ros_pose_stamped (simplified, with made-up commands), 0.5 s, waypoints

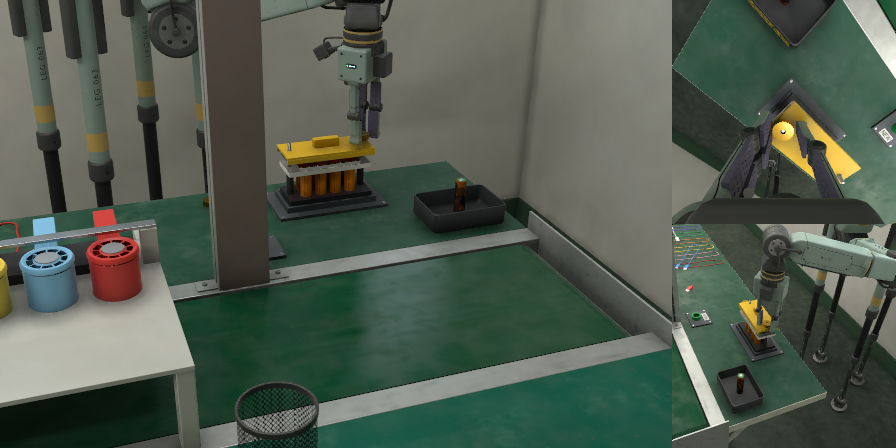R 724 16 124, 0 0 -100, 32 -95 0, 31. Camera 1673 -971 633, -64 63 -45, 70 72 1
pose: {position: {x: 0.7240, y: 0.0159, z: 0.1242}, orientation: {x: -0.986, y: -0.165, z: -0.001, w: 0.001}}
gripper: {position: 0.0312}

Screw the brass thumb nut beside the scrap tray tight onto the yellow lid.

pose: {position: {x: 0.7240, y: 0.0171, z: 0.1242}, orientation: {x: -0.726, y: -0.688, z: -0.001, w: -0.001}}
